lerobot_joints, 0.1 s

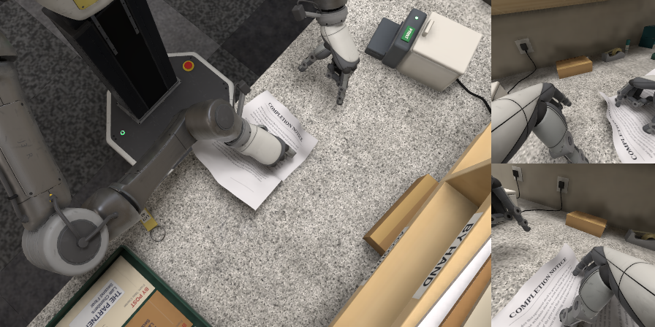R joints 55 38 -102 114 0 -60 127, 496 16 16, -4 37 -93, 100 6 -2, 47, tips 11 6 134, 16 92 135, 7 47 80, -11 44 72. L joints 31 67 -75 129 5 -46 106, 493 176 78, -2 -42 -91, -100 1 2, 71, tips 9 9 133, 17 -111 135, 7 -47 80, -11 -43 72. Torso joints 851. Camera 623 -233 953, -15 17 -97, 75 66 -1
{"right_j1.pos": 55.1, "right_j2.pos": 37.6, "right_j3.pos": -102.5, "right_j4.pos": 114.5, "right_j5.pos": 0.3, "right_j6.pos": -60.3, "right_j7.pos": 127.0, "right_grip.pos": 45, "right_thumb_x.pos": 11.3, "right_thumb_y.pos": 6.2, "right_thumb_z.pos": 133.7, "right_index_x.pos": 16.3, "right_index_y.pos": 91.6, "right_index_z.pos": 135.2, "right_middle_x.pos": 6.8, "right_middle_y.pos": 47.1, "right_middle_z.pos": 80.5, "right_ring_x.pos": -10.6, "right_ring_y.pos": 43.8, "right_ring_z.pos": 71.7, "left_j1.pos": 31.2, "left_j2.pos": 66.8, "left_j3.pos": -75.1, "left_j4.pos": 128.9, "left_j5.pos": 4.9, "left_j6.pos": -45.6, "left_j7.pos": 105.6, "left_grip.pos": 68, "left_thumb_x.pos": 9.0, "left_thumb_y.pos": 8.5, "left_thumb_z.pos": 133.2, "left_index_x.pos": 16.5, "left_index_y.pos": -110.5, "left_index_z.pos": 134.8, "left_middle_x.pos": 6.7, "left_middle_y.pos": -46.9, "left_middle_z.pos": 80.3, "left_ring_x.pos": -10.8, "left_ring_y.pos": -43.3, "left_ring_z.pos": 71.5, "t1.pos": 851.3}

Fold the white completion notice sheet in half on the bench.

{"right_j1.pos": 57.7, "right_j2.pos": 37.6, "right_j3.pos": -103.9, "right_j4.pos": 111.5, "right_j5.pos": 0.8, "right_j6.pos": -52.8, "right_j7.pos": 124.6, "right_grip.pos": 43, "right_thumb_x.pos": 12.1, "right_thumb_y.pos": 8.0, "right_thumb_z.pos": 133.7, "right_index_x.pos": 16.3, "right_index_y.pos": 90.6, "right_index_z.pos": 135.3, "right_middle_x.pos": 6.5, "right_middle_y.pos": 47.1, "right_middle_z.pos": 80.9, "right_ring_x.pos": -10.6, "right_ring_y.pos": 43.9, "right_ring_z.pos": 71.4, "left_j1.pos": 31.2, "left_j2.pos": 66.8, "left_j3.pos": -75.1, "left_j4.pos": 128.8, "left_j5.pos": 4.9, "left_j6.pos": -45.6, "left_j7.pos": 105.6, "left_grip.pos": 68, "left_thumb_x.pos": 9.5, "left_thumb_y.pos": 8.4, "left_thumb_z.pos": 133.3, "left_index_x.pos": 16.5, "left_index_y.pos": -110.7, "left_index_z.pos": 135.1, "left_middle_x.pos": 6.5, "left_middle_y.pos": -46.9, "left_middle_z.pos": 80.5, "left_ring_x.pos": -10.6, "left_ring_y.pos": -43.2, "left_ring_z.pos": 71.1, "t1.pos": 851.8}
